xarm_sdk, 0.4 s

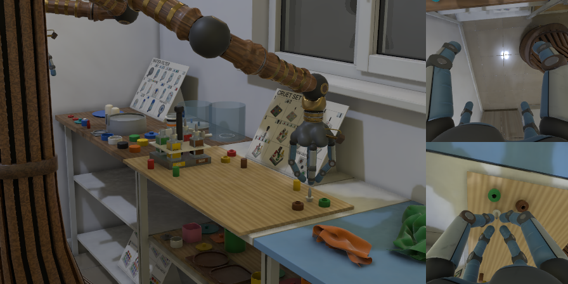R 650 -568 94, 0 1 -100, -82 58 1, 24, tips 0 -22 179, 22 -1 179, 0 22 179, -21 0 179. L 111 653 310, 0 1 -100, 66 -75 -1, 195, tips 0 110 179, 110 0 179, 0 -110 179, -110 0 179. Base. Camera -548 -2062 698, 48 84 -25, 87 -49 0
right.set_servo_cartesian([650.4, -568.1, 93.6, 179.7, 0.1, -125.1])
right.set_gripper_position(104)
right.move_thumb(0.0, -21.7, 178.7)
right.move_index(21.9, -0.6, 179.2)
right.move_middle(0.2, 21.9, 179.3)
right.move_ring(-21.4, 0.0, 178.9)
left.set_servo_cartesian([111.1, 653.1, 310.5, -179.7, -0.1, 41.2])
left.set_gripper_position(850)
left.move_thumb(0.0, 109.7, 178.9)
left.move_index(109.7, 0.0, 178.9)
left.move_middle(0.0, -109.8, 178.8)
left.move_ring(-109.8, 0.0, 178.8)
base.move(0.0, 0.0, 0.0)

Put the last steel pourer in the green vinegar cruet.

right.set_servo_cartesian([650.7, -566.7, 86.8, 180.0, -0.1, -125.1])
right.move_thumb(0.0, -21.3, 178.7)
right.move_index(22.0, -0.6, 179.2)
right.move_middle(0.2, 22.0, 179.3)
right.move_ring(-21.5, 0.0, 178.9)
left.set_servo_cartesian([110.7, 653.5, 310.2, -179.8, -0.1, 41.2])
base.move(0.0, 0.1, 0.0)
